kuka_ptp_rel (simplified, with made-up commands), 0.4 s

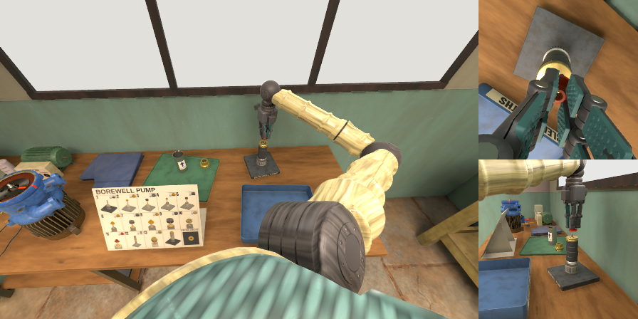R joints 136 114 53 106 75 101 29, 429 -789 242, 0 1 -100, -55 -84 0, 11. Torso joints 727. Base. Head -55 45. Camera 97 -86 848, 40 -57 -72, -82 -57 -1

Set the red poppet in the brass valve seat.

PTP_REL {A1 -0.12, A2 0.06, A3 0.01, A4 1.20, A5 -0.27, A6 0.17, A7 1.05}
GRIP(8.5)
